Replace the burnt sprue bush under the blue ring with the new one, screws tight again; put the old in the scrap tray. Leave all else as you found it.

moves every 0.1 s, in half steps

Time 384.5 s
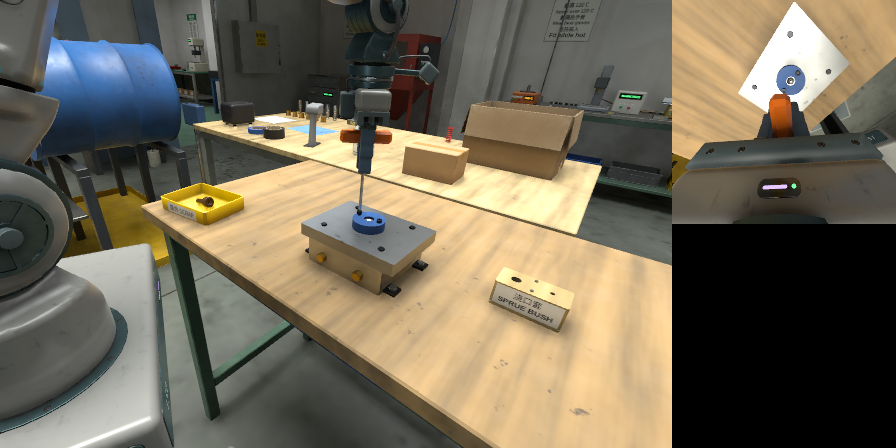C527 R511544386500600500517500401017e442447345

R500500500500376500500e509498487
R500498500500376500500
R498500500500376500500
R500498500500376500500
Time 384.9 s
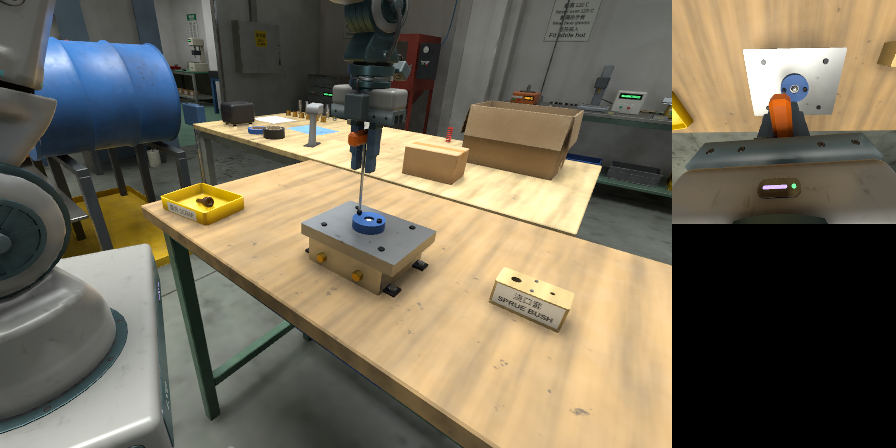C527 R511543387500600500587500451017e445447342

R500500500500376500500
R500500500500376500500
R500500500500376500500
R500500500502376500500
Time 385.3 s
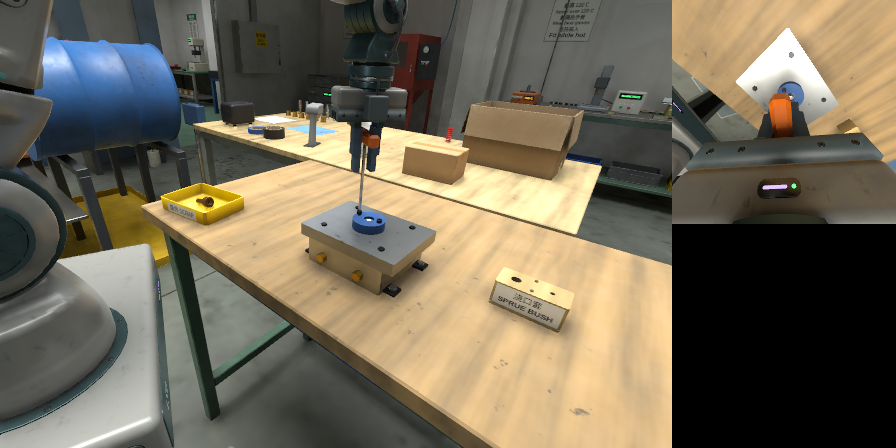C527 R511544387500600500597500526017e447446339

R500500500502376500500
R500500500500376500500e507498493
R500498500500384500500
R500498500500426500500
